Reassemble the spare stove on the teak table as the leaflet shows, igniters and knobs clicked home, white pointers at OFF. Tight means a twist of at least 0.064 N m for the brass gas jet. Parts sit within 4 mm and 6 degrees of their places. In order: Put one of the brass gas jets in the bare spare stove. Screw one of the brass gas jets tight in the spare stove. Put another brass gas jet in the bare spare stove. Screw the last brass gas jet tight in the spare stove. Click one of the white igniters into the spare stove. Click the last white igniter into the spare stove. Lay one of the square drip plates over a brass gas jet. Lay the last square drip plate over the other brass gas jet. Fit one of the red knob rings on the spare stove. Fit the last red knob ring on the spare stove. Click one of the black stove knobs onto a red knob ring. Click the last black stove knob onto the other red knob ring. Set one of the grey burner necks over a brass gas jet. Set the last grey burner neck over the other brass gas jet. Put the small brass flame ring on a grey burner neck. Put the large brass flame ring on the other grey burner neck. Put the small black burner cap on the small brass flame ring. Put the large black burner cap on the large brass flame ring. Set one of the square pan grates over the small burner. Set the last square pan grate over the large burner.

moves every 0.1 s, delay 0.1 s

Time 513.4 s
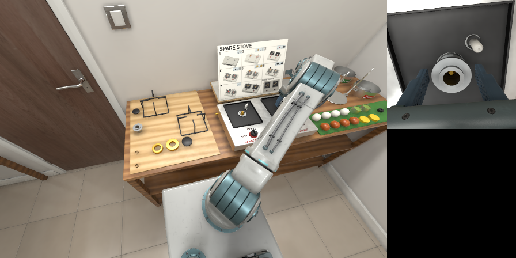C554 R631656408500600500598500521064e586567339 E486554

R493468499
R477467497
R460480494
R448491493
R445496492
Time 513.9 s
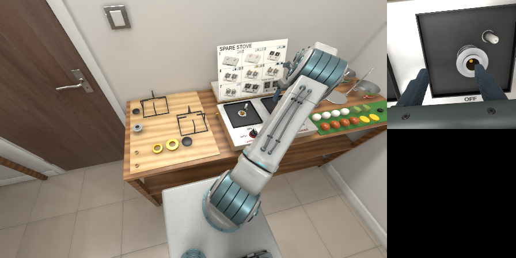C554 R620645407500600501598500521064e580557335 E486554

R444499491
R444499491
R444499491
R444500492
R444500492
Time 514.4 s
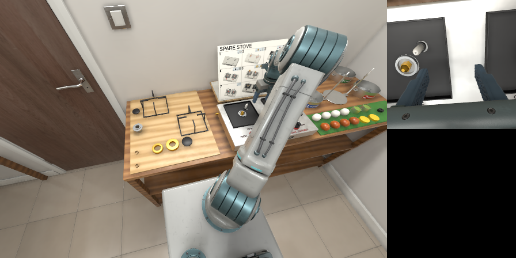C554 R591644402501600501598499521064e565542331 E486554

R444500492
R444501491
R444502491
R444503492
R444503492
